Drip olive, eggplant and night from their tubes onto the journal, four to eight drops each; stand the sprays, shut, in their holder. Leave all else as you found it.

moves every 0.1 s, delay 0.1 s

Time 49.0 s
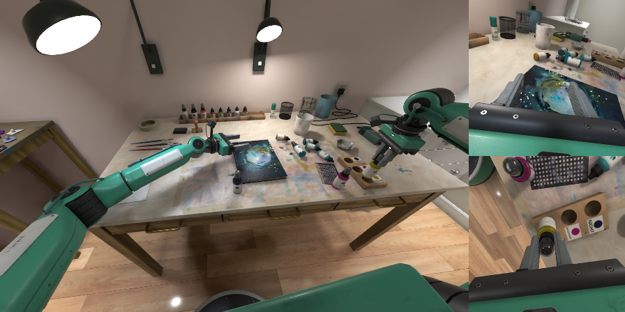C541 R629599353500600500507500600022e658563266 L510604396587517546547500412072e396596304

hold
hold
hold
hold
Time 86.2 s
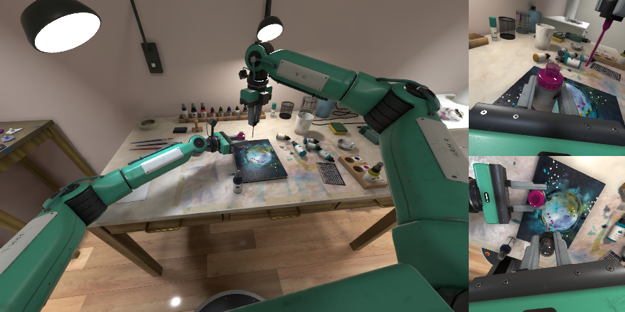C541 R515576387500600500577500564023e591539338 L511603396587517546547499412033e397594305

R478495514
R480499513
R487503508
R495508502
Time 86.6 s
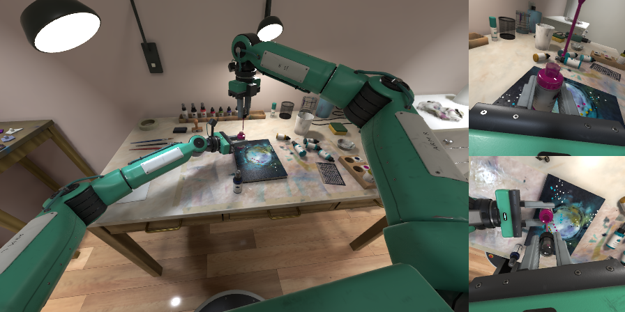C541 R506574393500600500577500564023e581539340 L511603396587517546547499412033e397594305

R500516499
R501524498
R500529499
R500531499e502513502
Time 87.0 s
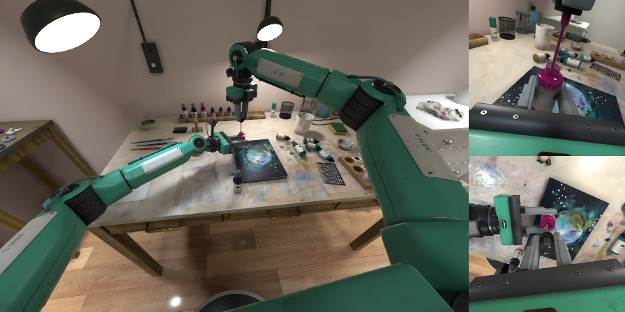C541 R506580393500600500577500564023e582542341 L511602396587517546547500412033e397594305

R500526499
R500519499
R499511500
R499505501
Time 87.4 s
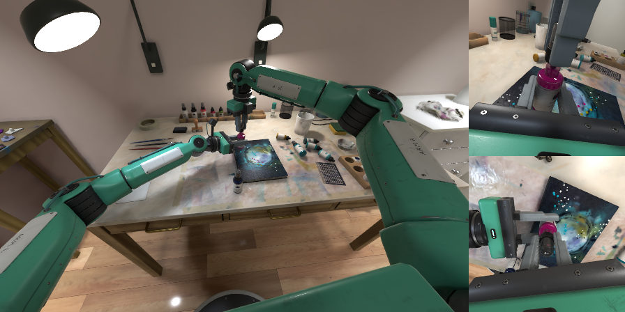C541 R506591393500600500576500564023e584546341 L511602396587517546547499412033e397594305

R498502499
R498500497
R499500496
R501500496
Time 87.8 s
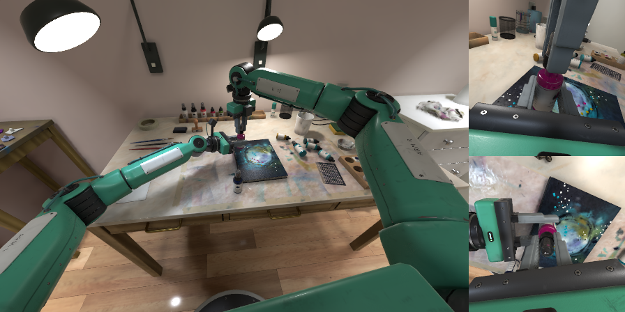C541 R506593393500600500577500564023e583547341 L511603396587517546547499412033e397594304

R502500498
R502500501
R500501502
R498501501
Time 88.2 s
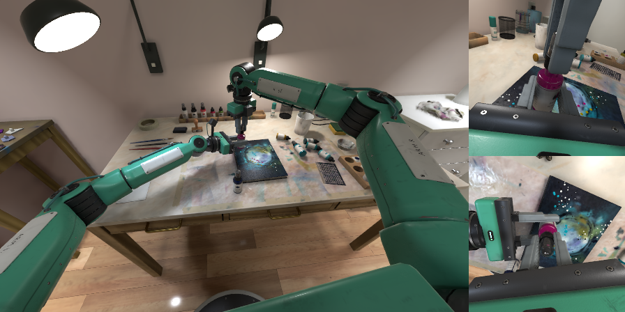C541 R506593393500600500576500564023e584547341 L511603396587517546547500412033e397594305

R498502499
R499503498
hold
hold
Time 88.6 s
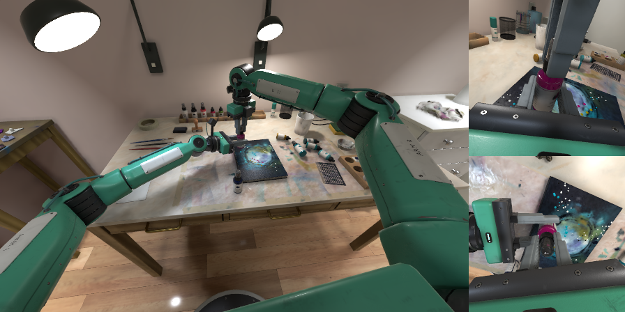C541 R506594393501600500577499564023e584547341 L511602396587517546547499412033e397594305

hold
hold
hold
hold
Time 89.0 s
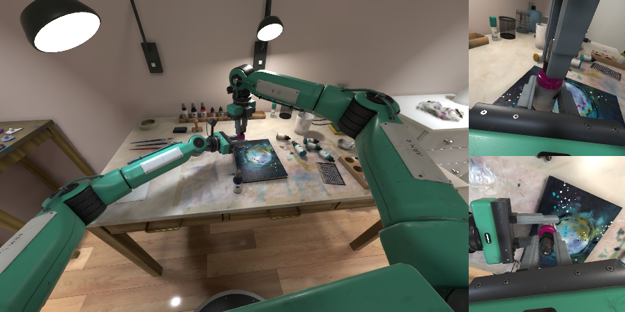C541 R506595393501600500577499564023e584547341 L511602396587517546547500412032e397594305

hold
hold
hold
hold
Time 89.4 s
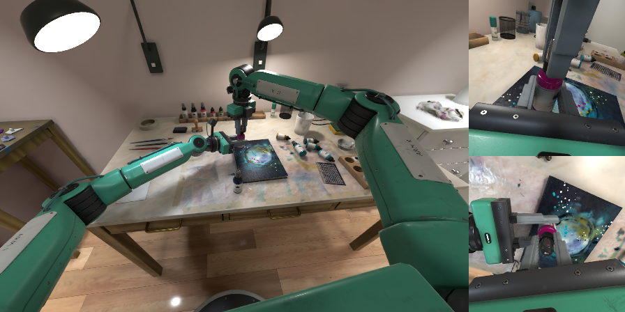C541 R506595393501600500577499564023e584547341 L511602396587518546547500412032e397594305

hold
hold
hold
hold
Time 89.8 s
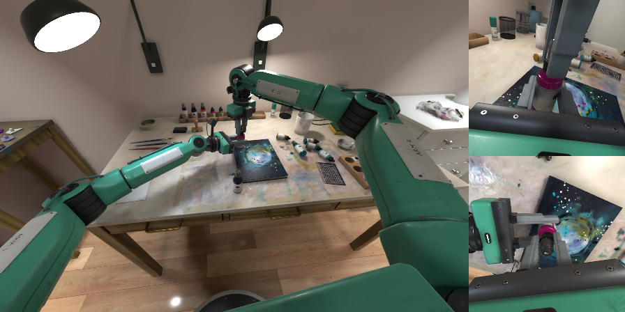C541 R506595393501600500577499564023e584547341 L511602396587517546547500412032e397594305

hold
hold
hold
hold
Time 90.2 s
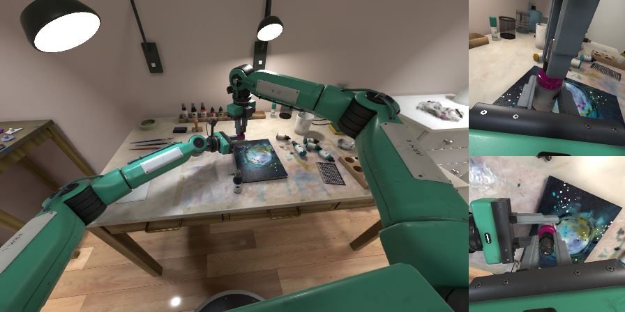C541 R506594393501600500577499564023e584547341 L511602396587517546547500412032e397594305

hold
hold
hold
R499500498500522501500
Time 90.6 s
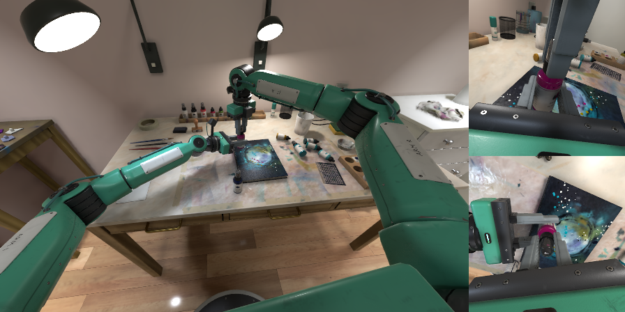C541 R506595393501600500577499564023e584547341 L511602396587518546547500412032e397594305

R499500498500545501500
R499500499500556501500
R499499499500557502500
R499500499500557502500
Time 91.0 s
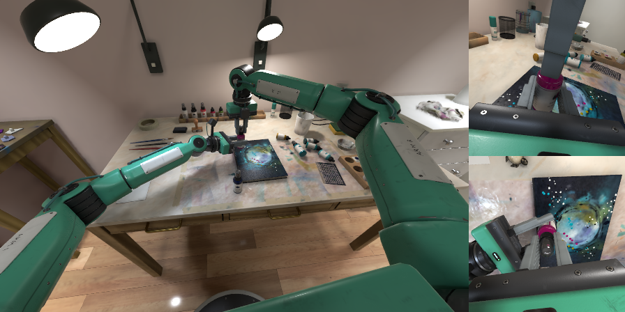C541 R506595393501600500598499520023e584547341 L511603396587518546547499411032e397594305

R499500498500558501500e498496500
R499500498500558501500
R498499498500557502500
R498499499500557502500
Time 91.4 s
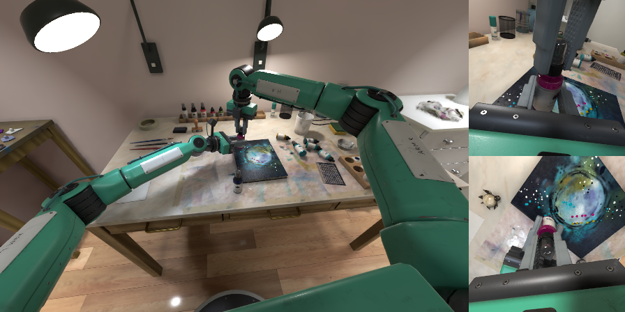C541 R506595393501600500581499442023e584545341 L511603396587518546547500411032e397593305

R498499499500557502500
R498500499500557502500
R499500498501557502500
R499500499501558502500
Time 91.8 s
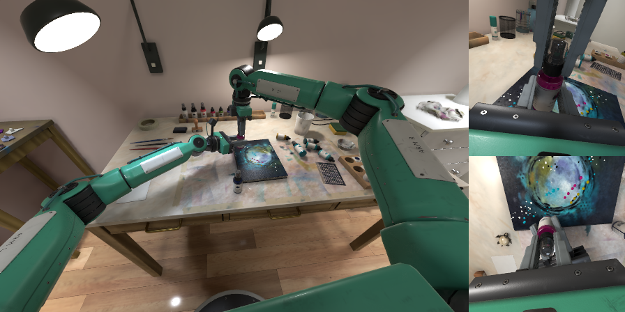C541 R506595393501600500514500401023e584544341 L511603396587518546547500412032e397593305

R499500499500558502500e498496500
R498500499500557502500
R498499499501557502500
R498499499501557502500
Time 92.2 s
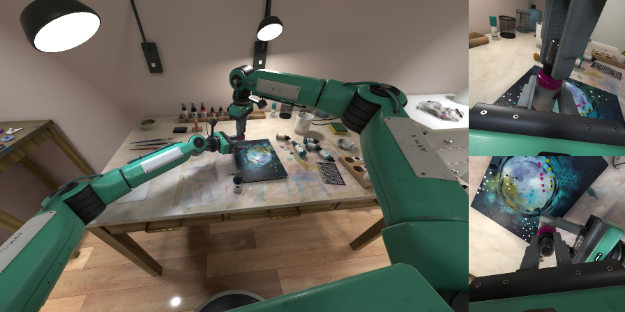C541 R506595393501600500430501428023e584542340 L511603396587518546547500412032e397593305

R498500499501557502500
R499500499501557502500
R499500499501558502500
R499500499501558501500
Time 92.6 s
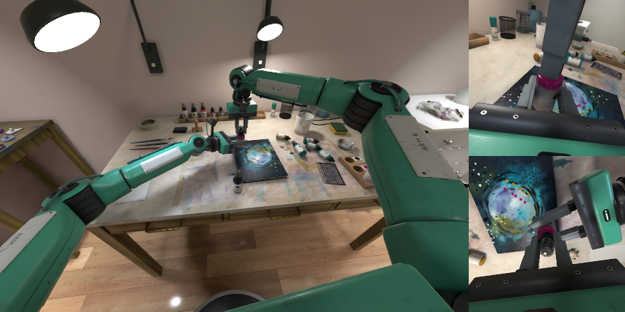C541 R506595393501600500400501491023e584541340 L511603396587518546547500412032e397593305

R498500499501557501500e497496500
R498500500501557501500
R499499499501557502500
R499500499501557502500
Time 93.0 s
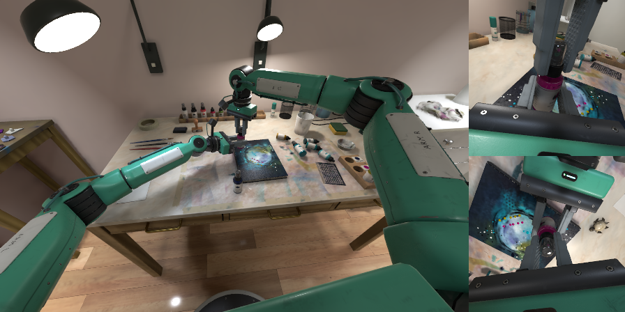C541 R506595393501600500425501566023e583539340 L511603396587517546547500412032e397594305

R499500499501557501500e497494499
R499500499500557501500
R498499499500553501500
R499499499501534501500
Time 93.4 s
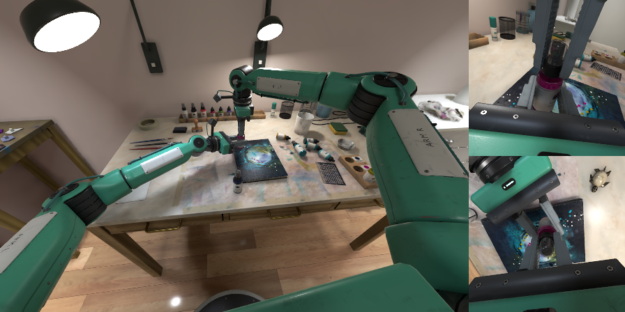C541 R506595393501600500507500600023e583535339 L511602396587518546547500411032e397593305

R499500499501514501500
R499500499
hold
hold
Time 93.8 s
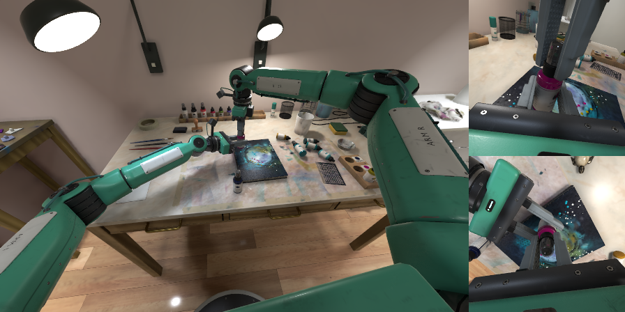C541 R506595393501600500528500596023e583535339 L511602396587517546547500411032e397594305

hold
hold
R500499499500500500500
hold
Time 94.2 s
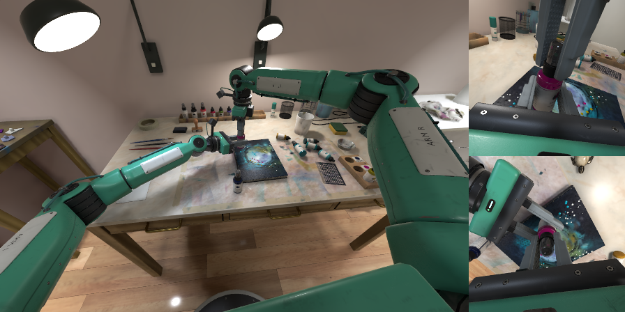C541 R506595393501600500528500596023e583535339 L511602396587517546547500411032e397594305

hold
hold
R500499499500500500500
hold
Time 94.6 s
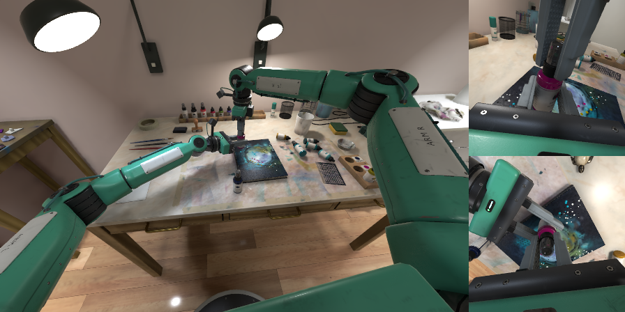C541 R506595393501600500528500596023e583535339 L511602396587517546547500412032e397594305

hold
hold
R500499499500500500512
hold
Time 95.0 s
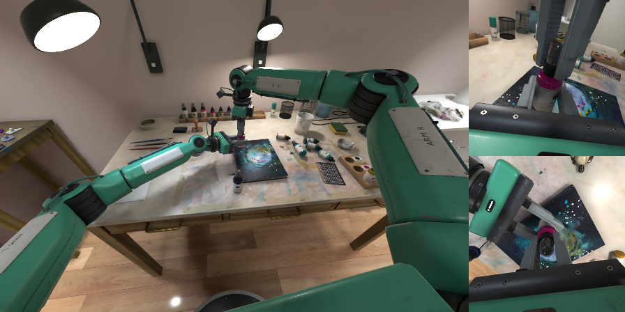C541 R506595393501600500528500596023e582535339 L511602396587517546547499411032e397594305

hold
R499499499501485501500
R499500499501464501500
R499500499501449501500
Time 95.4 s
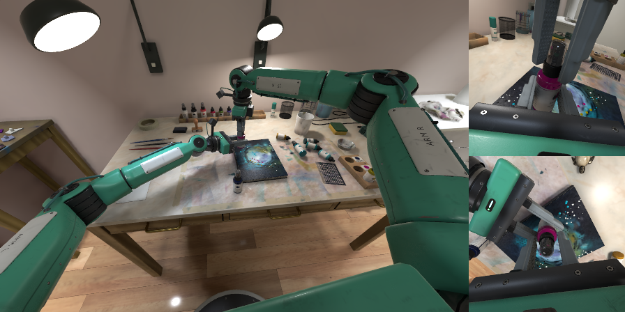C541 R506595393500600500514500599035e583536339 L511602396587517546547499411032e397594305

R499499498500445500500
R500499498500444500500
R499499499501444500500
R500499499501444500500
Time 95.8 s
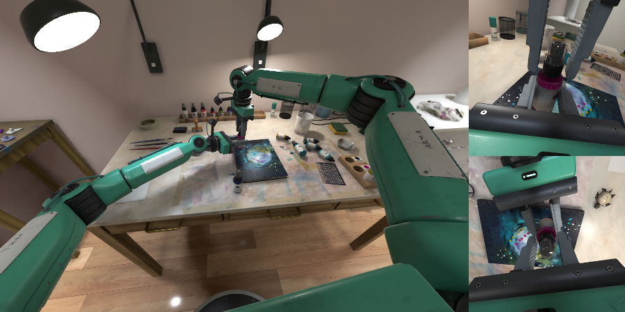C541 R506595393499600500440500580035e584539340 L511602396587517546547499412032e397594305

R500499499501445499500e498504501
R500499499500445499500
R499499499500444500500
R500499498500444500500
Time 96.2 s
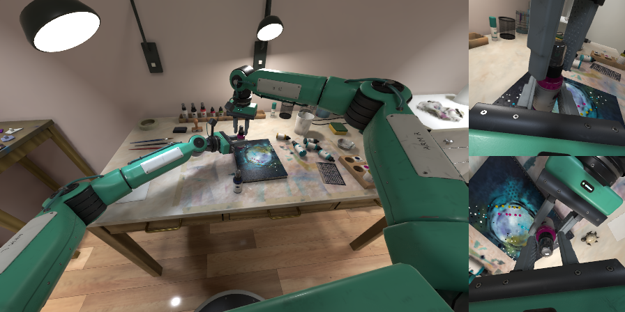C541 R506595393500600500403500523035e584540340 L511602396587517546547499412032e397594305

R500499499501445500500
R500499499501445500500
R500499499501444500500
R500499499501444500500e497504502
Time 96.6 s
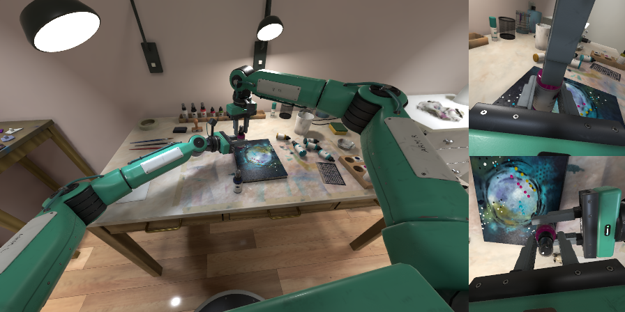C541 R506595393500600500415500447035e584543340 L511602396587517546547499412032e397594305

R500499499500444499500
R499499499500444499500
R499499498500445500500
R500499498500445500500
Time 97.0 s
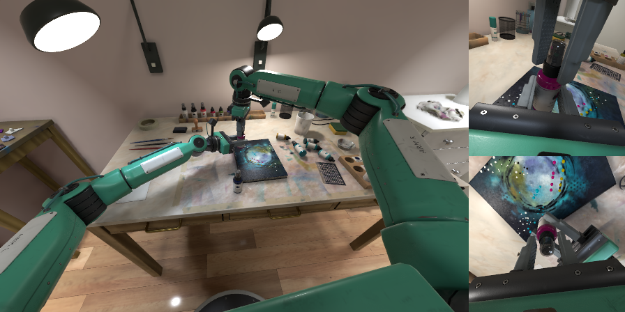C541 R506595393500600500480500402035e584544341 L511602396587517546547500412032e397594305

R501499499501445500500e498501501
R500499499501458500500
R500498499500479500500
hold
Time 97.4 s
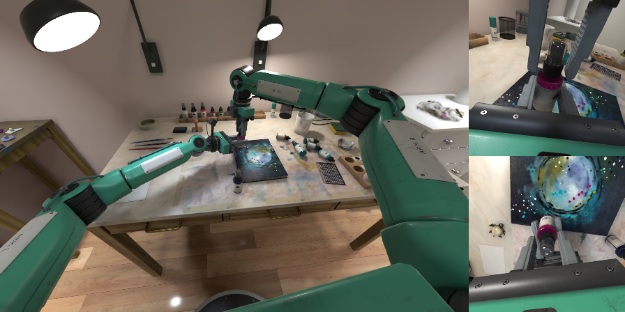C541 R506595393500600501550501413035e584545341 L511602396587517546547499412032e397594305

hold
hold
hold
hold
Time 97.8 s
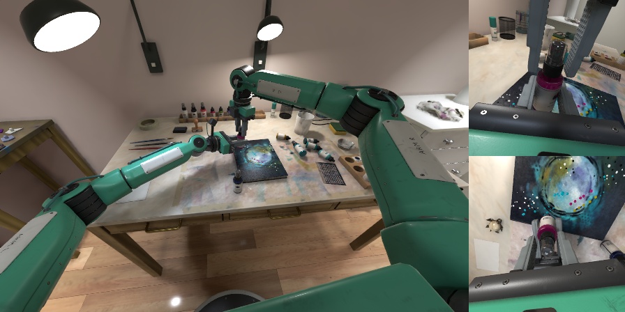C541 R506595393500600500554500416035e584545341 L511602396587517546547499412032e397594305

R499499499500500500466
hold
hold
hold
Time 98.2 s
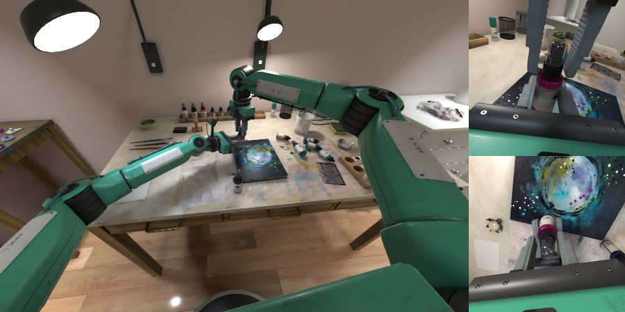C541 R506595393500600500554500416035e584545341 L511602396587517546547499412032e397594305

hold
hold
hold
hold
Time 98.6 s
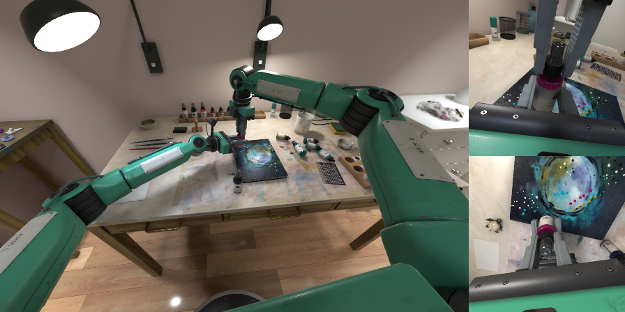C541 R506595393500600500554500416023e584545341 L511602396587517546547499412032e397594305

R500499499501501500500
R500499499501516500500
R500499499500537500500
R500499499500551500500
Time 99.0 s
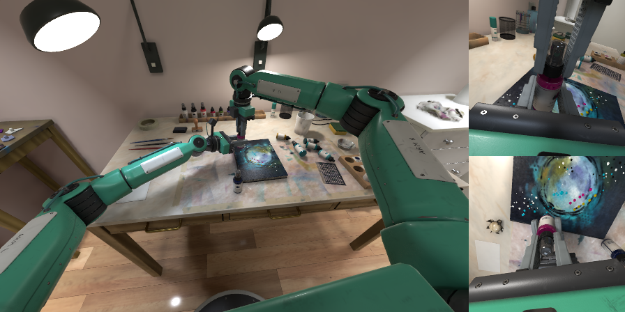C541 R506595393500600500547500412023e584545341 L511602396587517546547499412032e397594305

R500499499500555500500
R499499499500555500500
R499499499500555501500
R499499499500556501500
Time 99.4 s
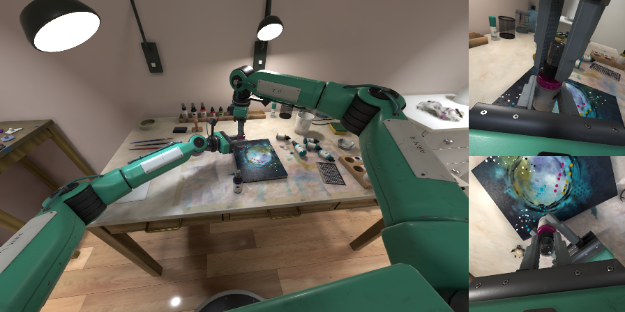C541 R506595393500600501465501406023e584544340 L511602396587518546547499411032e397593305

R499499498499556501500
R499499498499555501500e498495499
R499499498499555502500
R499499498499556502500
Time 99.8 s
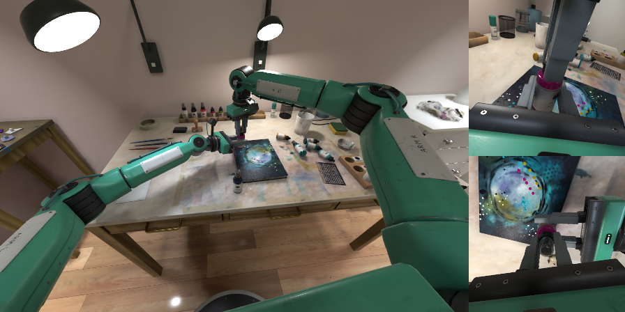C541 R506596393501600501413501451023e584542340 L511602396587518546546499411032e397593305

R499499498499556502500
R498499498499556502500
R498499498500555502500
R498499498500555502500
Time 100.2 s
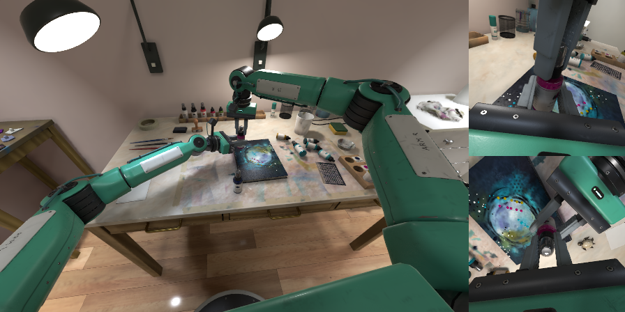C541 R506596393501600501404501528023e583540340 L511602396587519546546500411032e396592305

R498499498500555503500
R498499498500556503500e499495499
R498499498500555503500
R498498498501546502500
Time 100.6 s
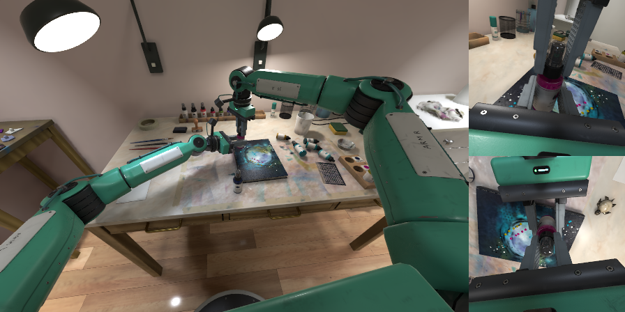C541 R506596393502600500453501588023e583538339 L510602396587518546547501412032e396593305

R498499499501535502500
R498499499501521502500
hold
hold
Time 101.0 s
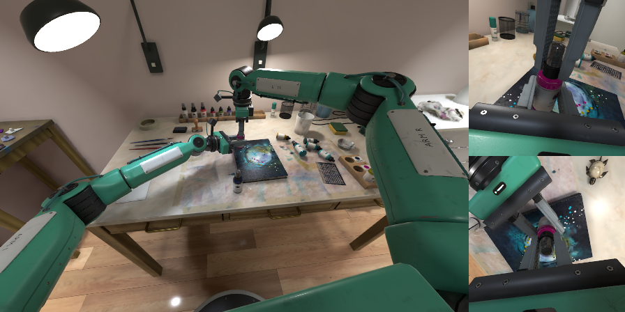C541 R506596393502600500502500600023e583536339 L511602396587518546546501411032e397593305

hold
hold
hold
hold
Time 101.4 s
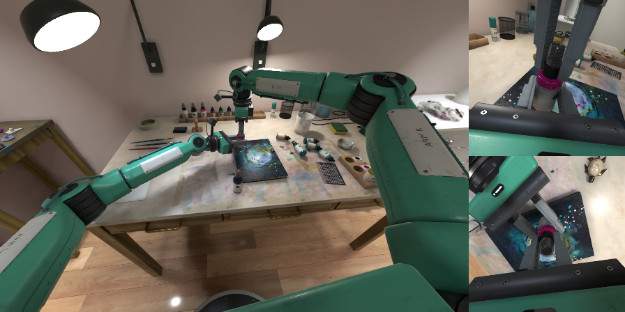C541 R506596393502600500504500600023e583536339 L511602396587518546546501411032e397594305

L500499499500500500500
hold
hold
hold
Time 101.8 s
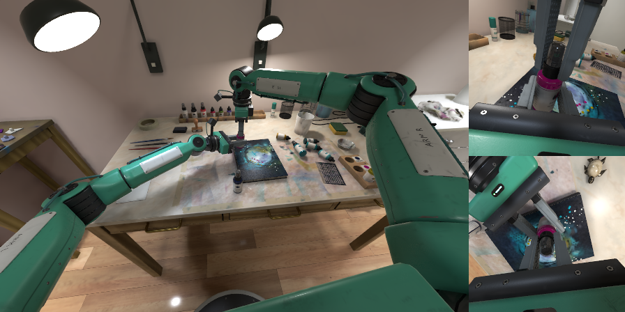C541 R506596393501600500504500600023e583536339 L510602396587518545546502411032e397593305

L500499499500500500500
hold
hold
R499499499500500501500
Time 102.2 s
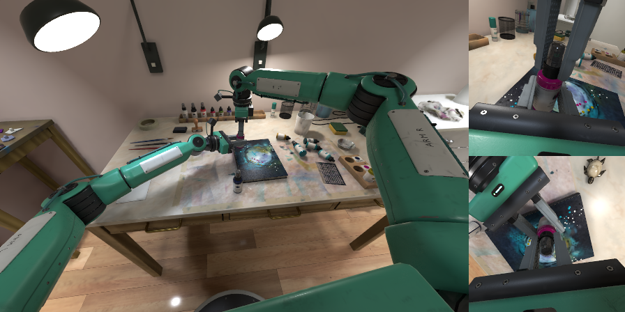C541 R506596393501600500504500600023e583536339 L510602396587518545546502411032e397593305

L500499498500500499540
hold
hold
L500498499500500500500
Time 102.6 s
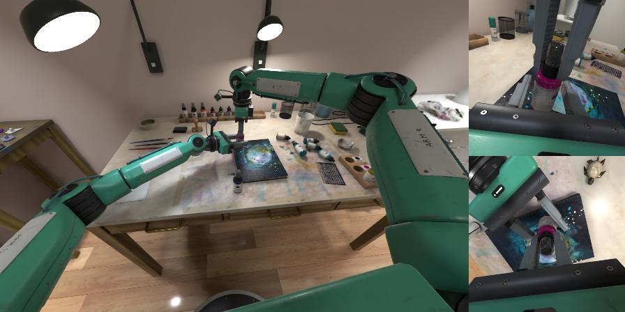C541 R506596393500600500504500600023e583537339 L510602396587518545546502411060e397594304

R501499500
R510499504
R520499509
R529499511
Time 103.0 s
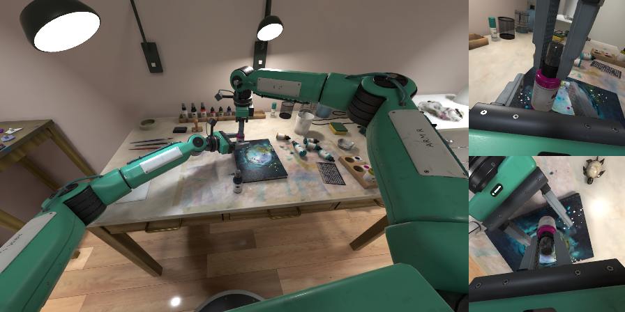C541 R507596394500600500504500600023e584537339 L510602396587518545546502411072e397594305

R532499511
R537499505
R543499499
R549499492
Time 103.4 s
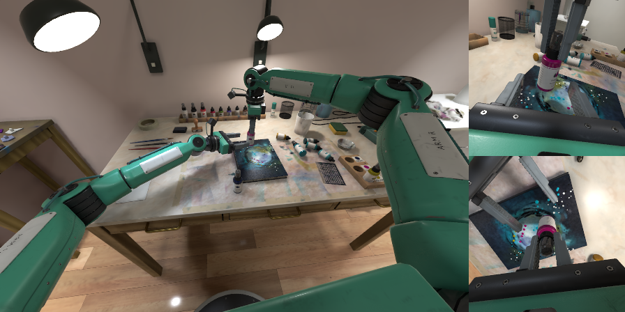C541 R523596398500600500504500600023e596538335 L510602396587518545546502411072e397594304

R552499486
R553499482
R553498482
R552499482e538502475
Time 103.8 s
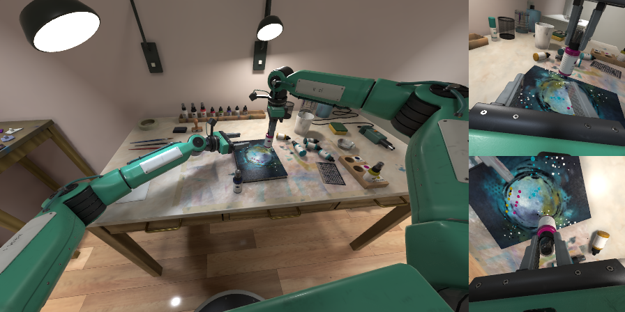C541 R544596393500600501504499600023e615540326 L510602396587518545546502411072e396594305

R552499481
R551499481
R551499481
R552499482
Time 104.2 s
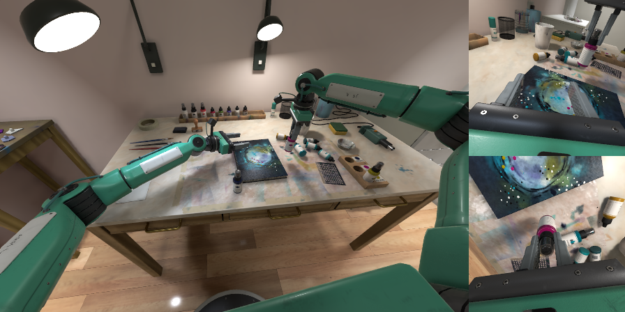C541 R563596387500600501504499600023e627541317 L510602396587518545546502411072e396594305

R552498482
R552498481
R551499481
R551499482
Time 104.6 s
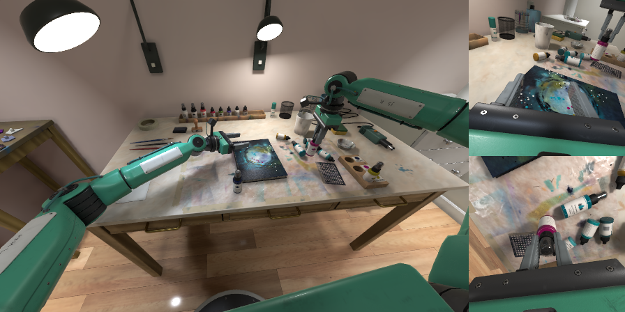C541 R585596380500600500504500600023e640546303 L510602396587518545546502411072e396594305

R552499482
R552499482
R551499482
R546501483
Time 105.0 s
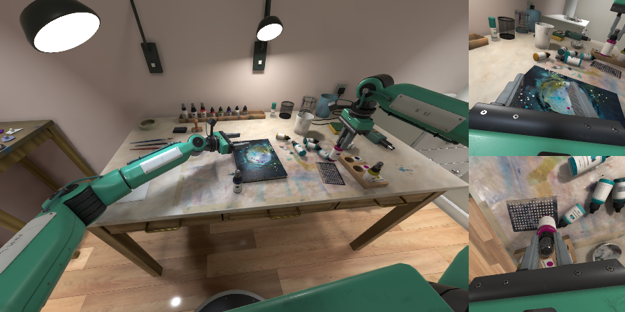C541 R607596373500600500504500600023e650552289 L510602396587518545546502411072e396594305

R539502485
R530504489
R522504492
R512503495
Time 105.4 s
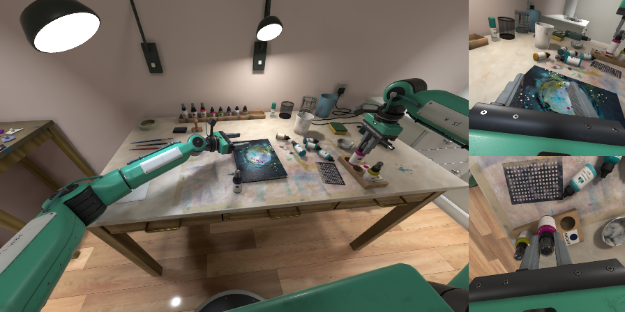C541 R624598368500600500504500600023e654556280 L510602396587518545546502411072e396594305

hold
hold
hold
hold
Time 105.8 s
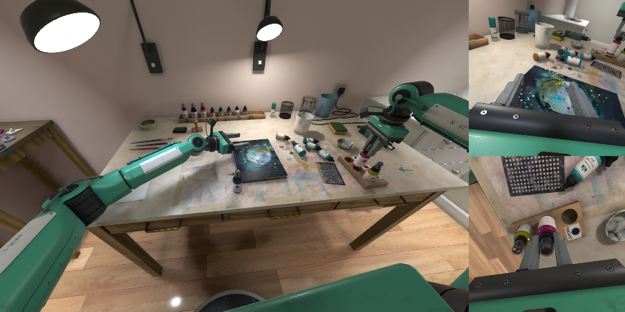C541 R628599367500600500504500600023e655557278 L510602396587518545546502411072e396594305

hold
hold
hold
hold
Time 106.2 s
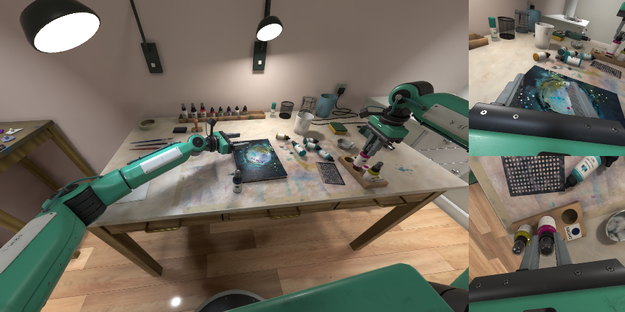C541 R628599367500600500504500600023e655557278 L510602396587518545546502411072e396594305

hold
hold
hold
hold
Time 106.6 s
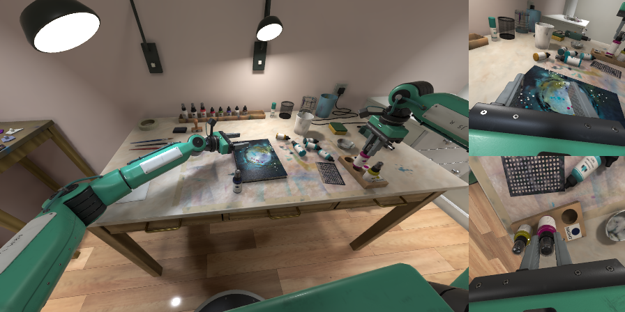C541 R628599367500600500504500600023e655557278 L510602396587518545546502411072e396594305

R501499498
R503501498
R504502498
R504502498
